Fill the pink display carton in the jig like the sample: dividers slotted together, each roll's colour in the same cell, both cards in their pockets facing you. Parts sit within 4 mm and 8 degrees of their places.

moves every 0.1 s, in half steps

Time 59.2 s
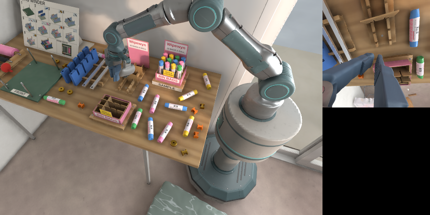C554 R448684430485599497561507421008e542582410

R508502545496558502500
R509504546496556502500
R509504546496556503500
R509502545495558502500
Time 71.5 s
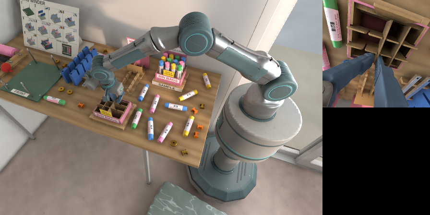C554 R449697406505599517406499534008e533593393

R501490502
R501478502
R499456504501498502500
R502438510500494500500
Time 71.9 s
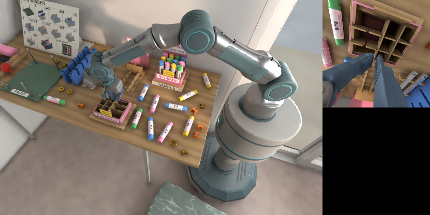C554 R449691406504598517406498533008e534591393

R504436524500484500500
R506446542500472500500
R510466562500458500500
R512482575500450500500
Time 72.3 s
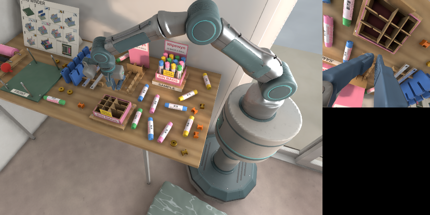C554 R450682416500599517400498509008e538585396

R512490581500446500500
R512492582502444500500
R512492579502444500500
R512494577500446500500
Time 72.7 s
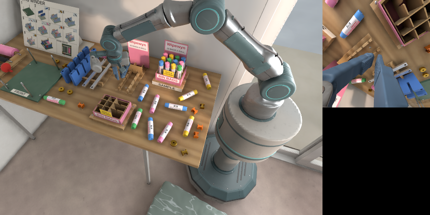C554 R452681433493598516405499469008e542581404

R513494576500448500500
R512494575503448499500
R511492572503448499500
R511494570500450500500
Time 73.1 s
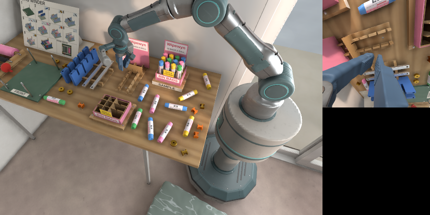C554 R454680449488598513423500436008e545579413

R510494570500450500500
R510494569501450499500
R513496567501452499500
R513498563500454500500
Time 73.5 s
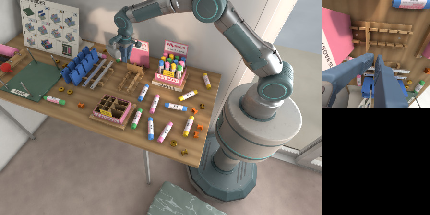C554 R456680464485598508451500413008e547581421

R508512551500462500500
R505526536501474502500
R504534518502486499500
R504526505502494499500
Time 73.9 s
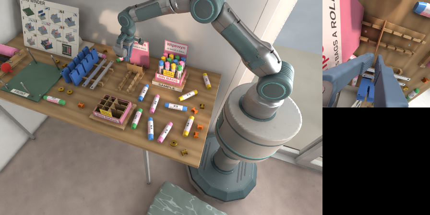C554 R457685470484599506466500406008e546585427

R504514499
R502502499
hold
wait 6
R502498495
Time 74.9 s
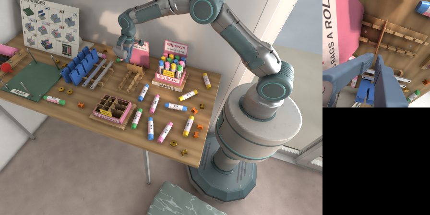C554 R457687471484598506466500406008e546586428

hold
hold
hold
R502506499
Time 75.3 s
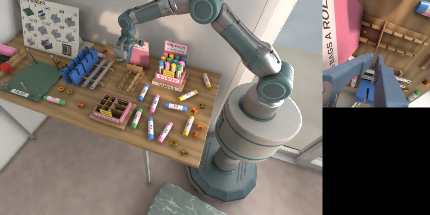C554 R457687470484598506466500406008e546585427

R502516499
R502528499
R503534497
R504534499
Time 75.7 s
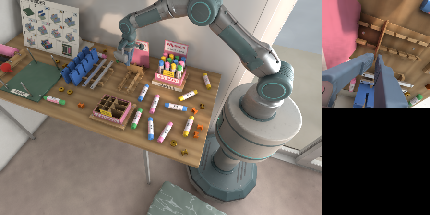C554 R457694470484599506466500406008e544588428

R502528499
R503518501
R503510501
R503502501
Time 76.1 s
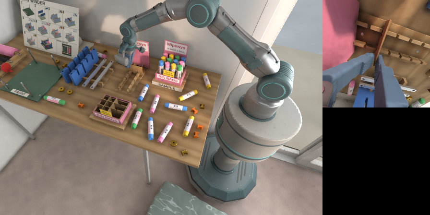C554 R457698471484598506466500406008e543590429

R502500499
R501498497500500500492
hold
hold
hold
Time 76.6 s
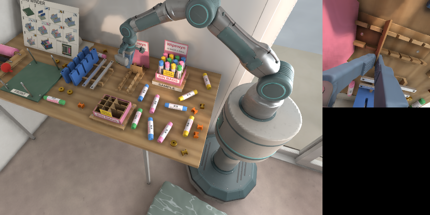C554 R457698470484599506466500406002e543590429

hold
hold
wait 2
R501486497
R501472497
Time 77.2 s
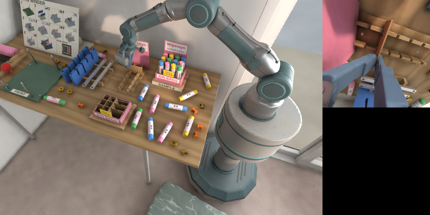C554 R457697471484599506466500406002e543590429

R502450499
R501434497
R502418495500504500500
R502418487500508500500
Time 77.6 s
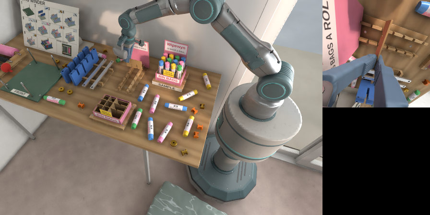C554 R457685470484598506465500406002e547584427

R500434472500518500500
R500460455500528500500
R500482441500538500500
R501490432500544500500
